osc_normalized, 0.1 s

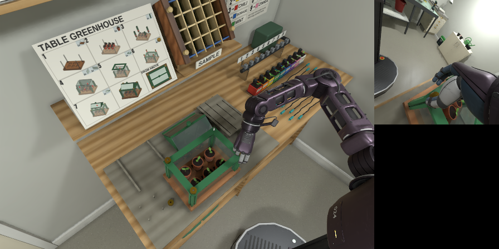R 407 -172 176, 0 0 -100, 0 100 0, 36, tips 12 12 105, 20 61 105, 6 61 105, -8 33 51, -17 29 50. Base. Camera 470 301 926, 20 -57 -80, -94 -35 2

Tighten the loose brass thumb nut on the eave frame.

[0.019, 0.035, 0.001, 0.000, 0.000, 0.000, 0.46, 0.000, 0.000, 0.000, 0.000, 0.000, 0.000, 0.000, 0.000, 0.000, 0.000, 0.000, 0.000, 0.000, 0.000, 0.000, 0.000, 0.000, 0.000]
